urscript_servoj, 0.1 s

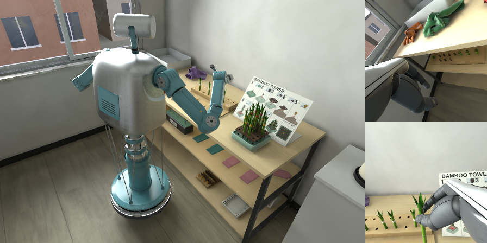R joints 5 54 22 132 56 -66 71, 481 -333 266, 42 61 -67, 86 -50 8, 1, tips 16 36 124, 17 57 125, 6 45 62. L joints -29 39 36 129 29 -75 38, 325 500 58, 0 0 -100, -82 -57 0, 12, tips 15 -27 124, 15 -67 125, 6 -43 74. Torso joints 295. Base. Camera -726 -954 879, 65 50 -57, 62 -78 2
servoj([0.0870, 0.9420, 0.3795, 2.3001, 0.9759, -1.1602, 1.2403]) # right
rq_move(254) # right
set_thumb([0.016, 0.036, 0.124]) # right
set_index([0.017, 0.057, 0.125]) # right
set_middle([0.006, 0.045, 0.062]) # right
servoj([-0.5023, 0.6871, 0.6244, 2.2537, 0.5148, -1.3009, 0.6662]) # left
rq_move(222) # left
set_thumb([0.015, -0.027, 0.124]) # left
set_index([0.015, -0.067, 0.125]) # left
set_middle([0.006, -0.043, 0.074]) # left
set_torso([0.295])
set_base([0.000, 0.000, 0.0000])

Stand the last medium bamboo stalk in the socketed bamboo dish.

servoj([-0.0398, 0.9176, 0.6458, 2.3056, 1.0869, -1.2307, 1.1774]) # right
rq_move(255) # right
set_thumb([0.018, 0.047, 0.121]) # right
set_index([0.018, 0.047, 0.122]) # right
servoj([-0.5014, 0.6880, 0.6226, 2.2541, 0.5123, -1.3029, 0.6674]) # left
rq_move(221) # left
set_thumb([0.016, -0.028, 0.124]) # left
set_index([0.015, -0.066, 0.125]) # left
set_base([0.000, 0.000, -0.0002])
